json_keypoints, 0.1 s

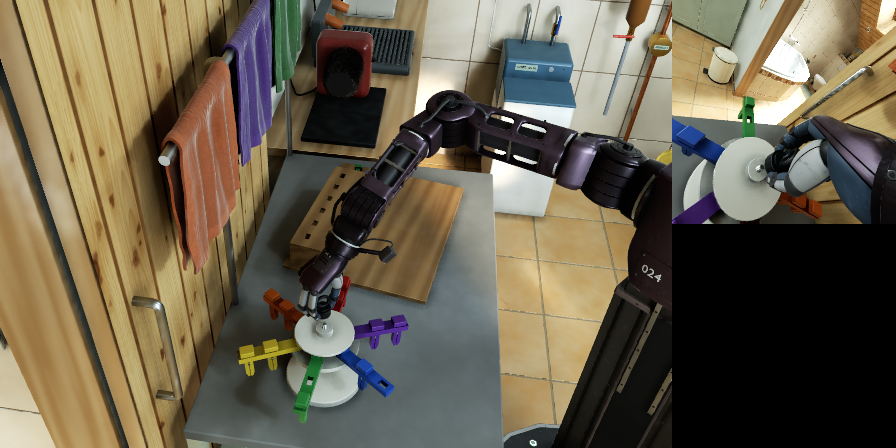R 512 -417 190, 0 0 -100, 100 -6 0, 23, tips 13 21 104, 20 56 105, 6 56 105, -8 36 47, -18 35 43. Base. Camera 1052 212 1093, -51 -57 -65, -75 66 2
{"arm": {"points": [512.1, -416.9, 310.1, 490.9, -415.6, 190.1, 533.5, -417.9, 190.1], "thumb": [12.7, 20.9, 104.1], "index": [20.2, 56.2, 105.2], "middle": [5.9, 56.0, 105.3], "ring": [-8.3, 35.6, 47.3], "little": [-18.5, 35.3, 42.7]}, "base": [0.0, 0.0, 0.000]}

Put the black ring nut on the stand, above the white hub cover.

{"arm": {"points": [512.1, -409.9, 298.7, 498.3, -410.1, 178.7, 526.1, -409.3, 178.7], "thumb": [14.0, 36.5, 100.1], "index": [18.8, 48.8, 102.8], "middle": [5.4, 46.8, 102.0], "ring": [-8.4, 35.8, 47.2], "little": [-18.2, 35.3, 42.7]}}
